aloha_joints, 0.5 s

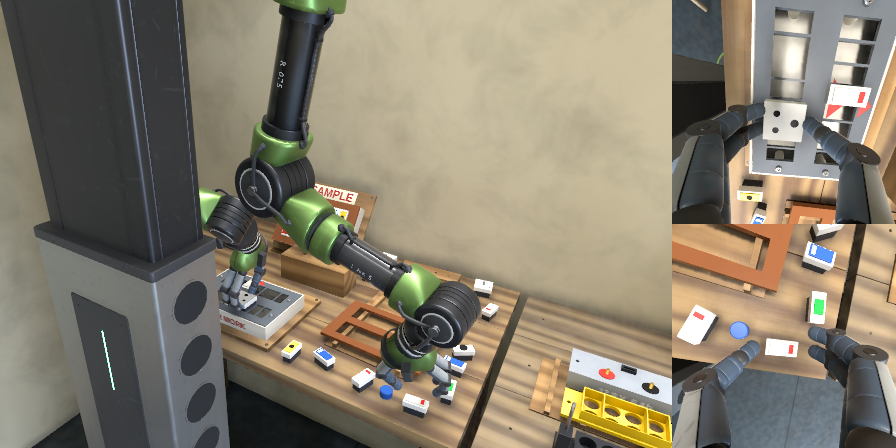R joints 95 -21 96 6 -110 -32, 139 -386 62, 43 -6 -90, 28 -94 19, 53, tips 0 -36 146, 12 34 147, -12 34 146. L joints -79 -23 99 -41 -81 -95, 187 46 69, -2 16 -99, 100 1 -2, 39, tips 0 28 145, 12 -28 146, -12 -28 146. Torso joints 825. Base. Camera -527 -574 676, 80 44 -41, 49 -87 3
[-1.384, -0.394, 1.733, -0.709, -1.407, -1.664, 0.31, 0.000, 0.028, 0.145, 0.012, -0.028, 0.146, -0.012, -0.028, 0.146, 1.653, -0.372, 1.675, 0.111, -1.911, -0.550, 0.42, 0.000, -0.036, 0.146, 0.012, 0.034, 0.147, -0.012, 0.034, 0.146, 0.825, 0.000, 0.000, 0.000]

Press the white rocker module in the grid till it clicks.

[-1.380, -0.405, 1.784, -0.704, -1.434, -1.694, 0.38, 0.000, 0.033, 0.145, 0.012, -0.033, 0.146, -0.012, -0.033, 0.146, 1.654, -0.344, 1.563, 0.118, -1.826, -0.543, 0.28, 0.000, -0.025, 0.146, 0.012, 0.023, 0.147, -0.012, 0.023, 0.146, 0.825, 0.000, 0.000, 0.000]
